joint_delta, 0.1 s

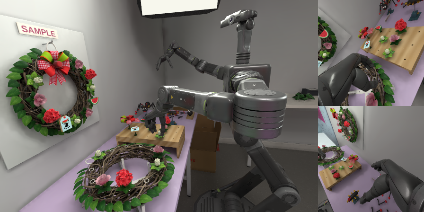R joints 106 53 -66 68 -66 91 -171, 500 -291 377, -21 43 -88, 90 43 0, 96, tips 15 -12 123, 21 106 124, 4 106 125, -13 107 122, -28 104 102. L joints 73 84 -73 124 81 -55 12, 391 304 95, 0 0 -100, -86 50 0, 42, tips 15 -19 124, 24 -75 125, 7 -75 125, -10 -40 66, -21 -39 59. Torso joints 364. Base. Camera 170 911 404, 31 -91 -27, -95 -30 -7

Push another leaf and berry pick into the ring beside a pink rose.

R499501500501500499500500 L531408456513407478623501t500500500i500500500m500500500r500500499l500500500 B500500500
